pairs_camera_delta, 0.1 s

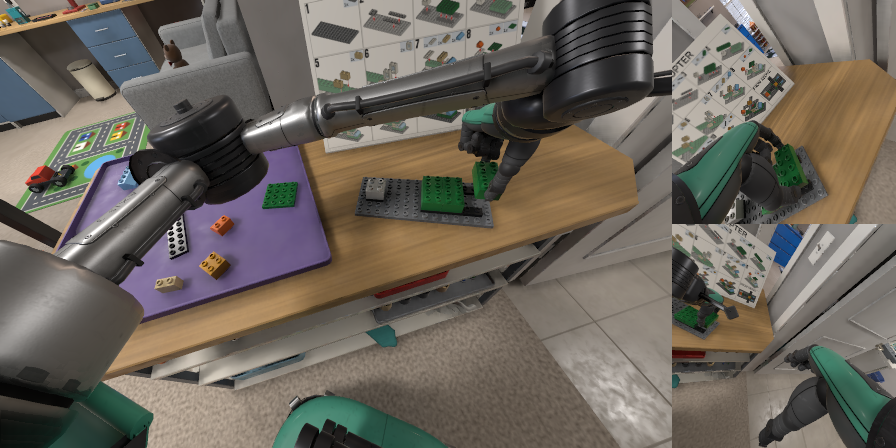R 374 -13 36, 13 60 79, 35 -77 53, 96, tips 15 -12 123, 21 106 124, 4 106 125, -13 107 122, -28 104 102. L 231 -74 369, 13 60 79, -23 79 -56, 38, tips 14 -11 124, 14 -82 125, 6 -45 63, -10 -43 56, -22 -42 51. Base. Camera 347, -13 -60 -79

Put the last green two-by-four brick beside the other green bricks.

R: position x=+0 y=+0 z=+0 | L: position x=+2 y=+9 z=+12 rotation rx=-0.1 ry=+0.1 rz=-0.1 grip=-15 thumb thumb_x=+3 thumb_y=-40 thumb_z=-10 index index_x=+5 index_y=+39 index_z=-11 middle middle_x=+0 middle_y=+0 middle_z=+0 ring ring_x=+0 ring_y=+1 ring_z=+0 little little_x=+0 little_y=+0 little_z=+0 | base forward=+0 left=+0 turn_left=+0.0
